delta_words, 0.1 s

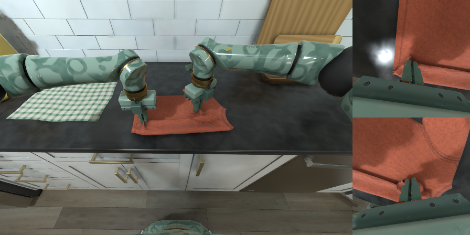R 84 384 371, 1 100 0, 76 -1 64, 4. L -123 394 321, -1 100 -1, 100 1 4, 4. Base. Head 0 50. Camera 588, 0 77 64, 100 0 0

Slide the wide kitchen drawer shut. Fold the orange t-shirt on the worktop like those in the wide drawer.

R right 1 up 5 near 1 tipaway 0 open 1 L up 2 near 1 open 2 B500500500
